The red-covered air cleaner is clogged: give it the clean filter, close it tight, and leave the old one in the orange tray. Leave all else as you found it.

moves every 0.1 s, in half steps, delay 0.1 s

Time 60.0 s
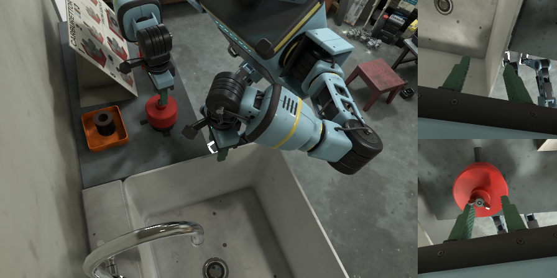C558 R473691401500600500451500587043e444641473 L515679351500600500468500595054e588648338

R460500501500490500500
R471500516500488500500
R482500527498488502500
R498500534500488502500
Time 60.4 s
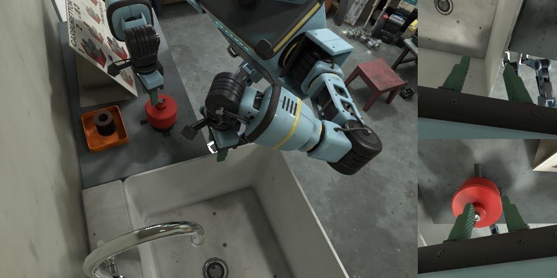C558 R466692403500600500444501583043e441642476 L515679351500600500468500595054e588648338

R514500535500488500500
R528500526502488500500
R535500518502488500500
R536500502502488500500
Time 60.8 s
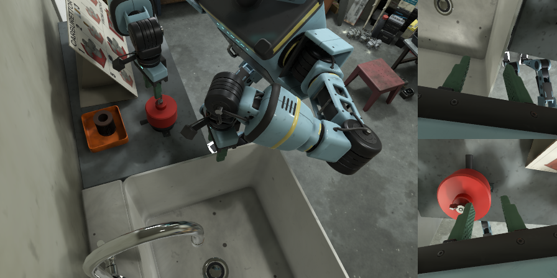C558 R471692409500600500437500578042e439641479 L515679351500600500468500595054e588648338

R529500486500488500500
R518500471500488498500
R506500464500488498500
R489500461500488500500
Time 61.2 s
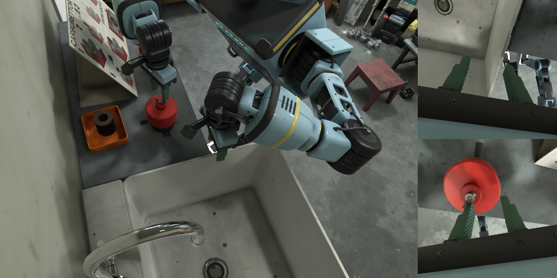C558 R475692404500600500431500572043e442642474 L515679352500600500468500595054e588648338

R472500464500488500500
R462502472498488500500
R463502484498490500500e500502498
R491504491e504494498
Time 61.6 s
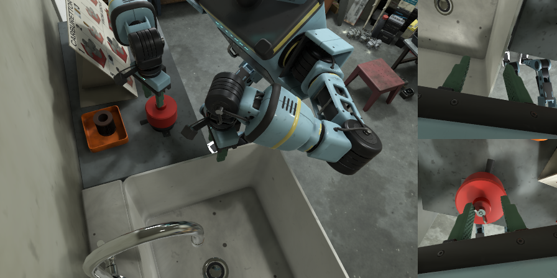C558 R468692398501600501425500566043e443644471 L515679351500600500468500595054e588648338

R521504491e511496485
R536508500
R531510510
R517506511
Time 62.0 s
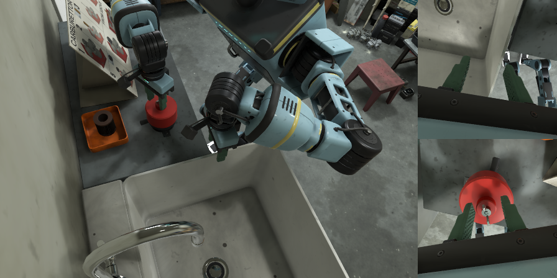C558 R473693398500600500424500565043e445643470 L515679351500600500468500595054e588648338

hold
hold
hold
R500500500500498500460
R500500500500498500460
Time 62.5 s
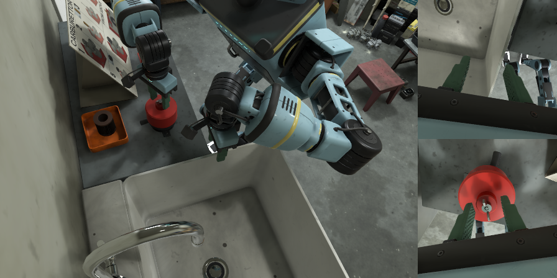C558 R474694399500600500424500565037e444643470 L515679351500600500468500595054e588648338

R500500500500500500463
hold
hold
hold
R498500502500524500500
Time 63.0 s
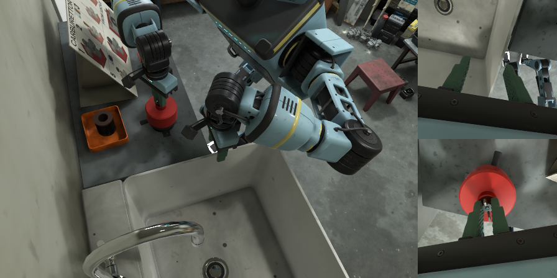C558 R475694399500600500424501565014e444643470 L515679351500600500468500595054e588648338

R498500502500568500500
R498500502502600500500
R500500502502612500500e508476501
R500500500502612500500
